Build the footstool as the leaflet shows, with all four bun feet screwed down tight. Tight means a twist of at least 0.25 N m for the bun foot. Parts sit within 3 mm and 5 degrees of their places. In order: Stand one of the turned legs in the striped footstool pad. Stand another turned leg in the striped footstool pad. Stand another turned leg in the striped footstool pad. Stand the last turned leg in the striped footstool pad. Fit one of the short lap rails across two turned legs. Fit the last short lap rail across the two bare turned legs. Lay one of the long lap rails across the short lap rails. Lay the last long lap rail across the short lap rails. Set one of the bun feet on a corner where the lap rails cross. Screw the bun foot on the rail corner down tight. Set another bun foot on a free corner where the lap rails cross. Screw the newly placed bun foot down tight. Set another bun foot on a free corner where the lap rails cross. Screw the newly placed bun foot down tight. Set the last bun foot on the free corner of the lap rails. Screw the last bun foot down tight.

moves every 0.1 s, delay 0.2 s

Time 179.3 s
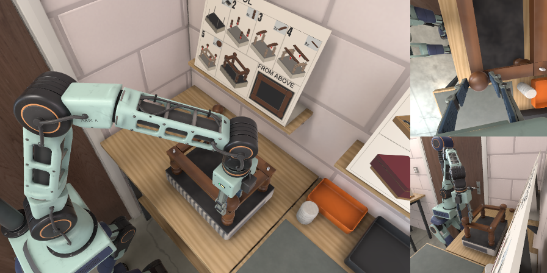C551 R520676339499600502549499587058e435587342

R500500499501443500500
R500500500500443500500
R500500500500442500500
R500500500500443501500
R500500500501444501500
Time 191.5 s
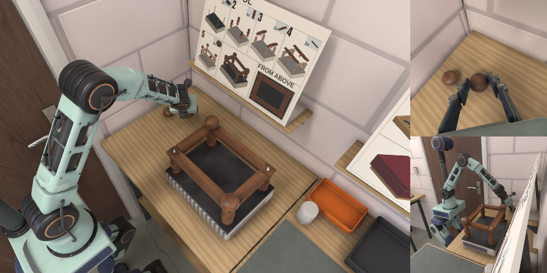C551 R481712456498584554599495512050e441597364

R485479469496469500500
R486479467496468499500
R488479466497468498500
R489479467497468498500
R491478469497469498500
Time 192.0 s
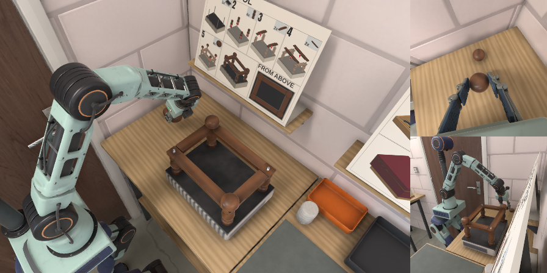C551 R472701439472588538575495566050e441593356

R493479471497469499500
R495478471497468499500
R498479473498469498500
R499478474498468498500
R502479474498468498500
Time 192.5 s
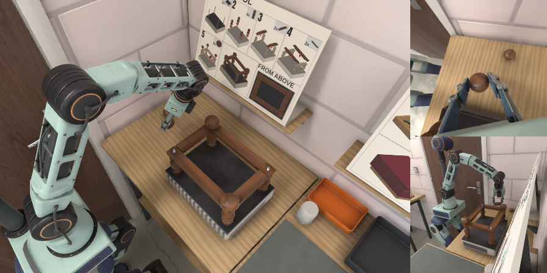C551 R467689422460591514526496597050e439592354

R505481475498469498500
R507483475498469498500
R509484476498469498500
R512485477499468499500
R513486478499468499500
